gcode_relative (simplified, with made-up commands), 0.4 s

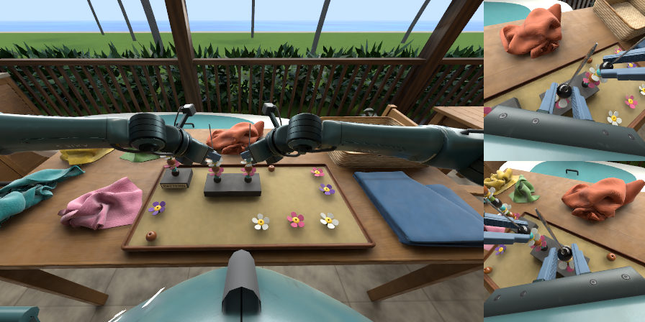R 505 -23 172, 55 48 -68, 65 -76 -1, 27. L 502 89 168, 54 -45 -71, -64 -77 1, 27. Base. Head 0 41. Camera 113 0 484, 75 0 -66, 0 -100 0

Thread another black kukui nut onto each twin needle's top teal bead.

T1 G91 G1 X-0.1 Y0.1 Z-0.3 A0.0 B0.0 C0.0 S65.4
T2 G91 G1 X0.0 Y0.0 Z-0.4 A0.0 B0.0 C0.0 S65.5
